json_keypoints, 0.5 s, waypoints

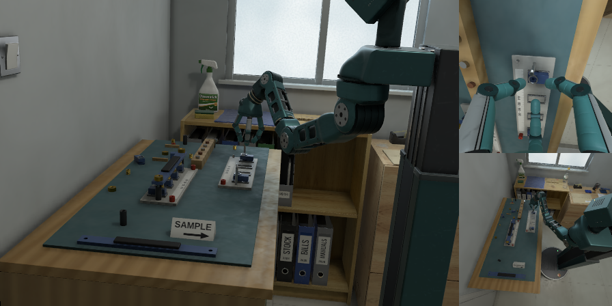R 406 -488 953, 6 0 -100, -89 45 -5, 40, tips 0 -28 152, 24 14 152, -26 15 153. Base. Camera 269 1308 1409, 11 -96 -27, -99 -12 5
{"arm": {"points": [398.8, -487.6, 1073.2, 432.6, -501.1, 955.0, 378.7, -474.1, 951.9], "thumb": [0.0, -27.9, 152.2], "index": [23.8, 13.7, 151.9], "middle": [-26.0, 15.0, 152.9]}, "base": [0.0, 0.0, 0.000]}

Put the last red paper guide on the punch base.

{"arm": {"points": [442.0, -444.9, 1093.4, 490.3, -454.1, 979.6, 429.8, -464.3, 971.6], "thumb": [0.0, -29.2, 152.4], "index": [25.4, 14.5, 152.6], "middle": [-25.9, 14.8, 152.9]}}
